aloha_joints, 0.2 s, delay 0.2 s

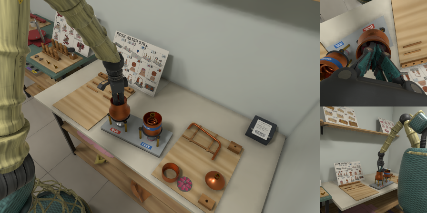R joints 155 1 1 126 -2 -29 45, 584 -220 198, 0 0 -100, 68 73 0, 4. Torso joints 590. Base. Camera 30 -694 913, 63 28 -72, 46 -89 5
[2.707, 0.018, 0.013, 2.207, -0.036, -0.499, 0.789, 0.04, 0.590, 0.000, 0.000, 0.000]

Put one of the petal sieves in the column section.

[2.704, 0.018, 0.013, 2.208, -0.036, -0.496, 0.789, 0.12, 0.590, 0.000, 0.000, 0.000]
